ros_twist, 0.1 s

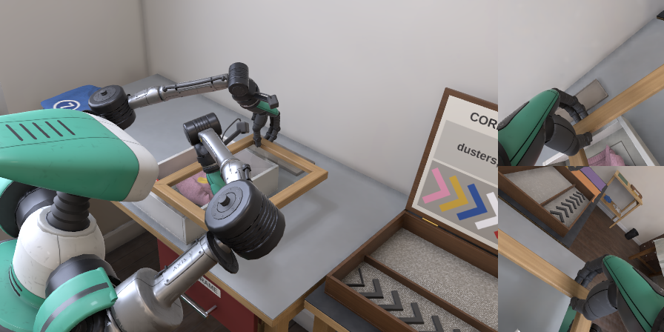R 457 -34 132, -4 8 -100, 24 -97 -9, 22, tips 15 29 125, 24 66 125, 7 67 125, -10 43 56, -22 42 51. L 696 230 132, -9 0 -100, -97 -25 9, 22, tips 15 -27 125, 25 -64 125, 6 -64 125, -10 -43 56, -22 -42 51. Base. Camera 17 -792 873, 44 70 -56, 86 -52 2

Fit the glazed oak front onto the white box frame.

right_twist: {linear: {x: -0.011, y: 0.052, z: 0.001}, angular: {x: 0.00, y: 0.00, z: 0.00}}
right_gripper: {position: 0.008}
right_thumb: {thumb_x: 0.000, thumb_y: 0.000, thumb_z: 0.000}
right_index: {index_x: 0.000, index_y: 0.000, index_z: 0.000}
right_middle: {middle_x: 0.000, middle_y: 0.000, middle_z: 0.000}
right_ring: {ring_x: 0.000, ring_y: 0.000, ring_z: 0.000}
right_little: {little_x: 0.000, little_y: 0.000, little_z: 0.000}
left_twist: {linear: {x: -0.013, y: 0.053, z: 0.005}, angular: {x: 0.00, y: 0.00, z: 0.00}}
left_gripper: {position: 0.008}
left_thumb: {thumb_x: 0.000, thumb_y: 0.000, thumb_z: 0.000}
left_index: {index_x: 0.000, index_y: 0.000, index_z: 0.000}
left_middle: {middle_x: 0.000, middle_y: 0.000, middle_z: 0.000}
left_ring: {ring_x: 0.000, ring_y: 0.000, ring_z: 0.000}
left_little: {little_x: 0.000, little_y: 0.000, little_z: 0.000}
cmd_vel: {linear: {x: 0.000, y: 0.000}, angular: {z: 0.00}}
